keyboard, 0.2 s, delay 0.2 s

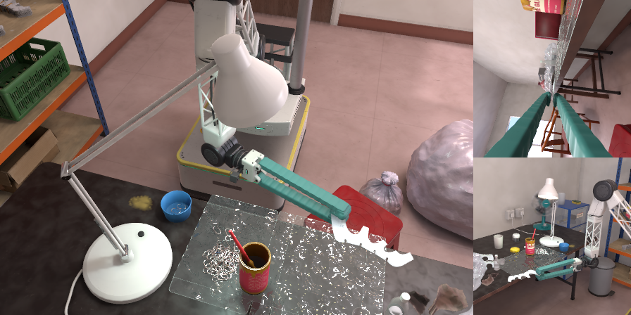R 272 873 637, 79 0 -61, 0 100 0, 9. Camera 1578, 0 72 70, 100 0 0

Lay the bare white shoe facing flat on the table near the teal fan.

> r7 x9
